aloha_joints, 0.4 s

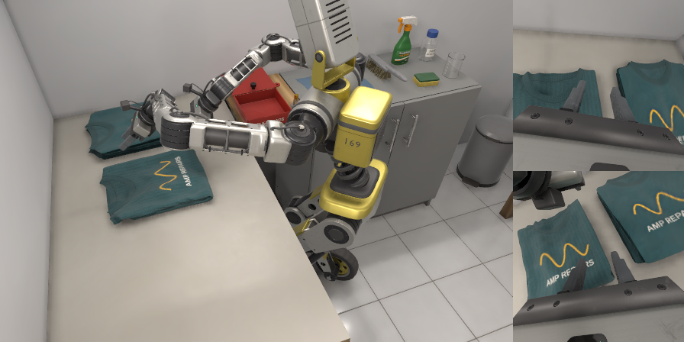R joints 89 10 -96 94 50 -56 -118, 511 118 903, 56 43 -71, 60 -80 0, 46. L joints 103 33 -116 83 55 -70 -85, 636 269 913, 60 40 -70, 55 -84 -1, 46. Torso joints 336. Base. Camera -251 988 1748, 35 -65 -68, -88 -47 -1
[1.797, 0.580, -2.029, 1.455, 0.963, -1.229, -1.486, 0.42, 1.554, 0.171, -1.679, 1.643, 0.873, -0.985, -2.065, 0.42, 0.336, 0.000, 0.000, 0.000]

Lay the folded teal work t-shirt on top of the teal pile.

[1.743, 0.513, -2.027, 1.277, 1.037, -1.213, -1.613, 0.42, 1.501, 0.153, -1.668, 1.531, 0.940, -0.885, -2.136, 0.42, 0.336, 0.000, 0.000, 0.000]
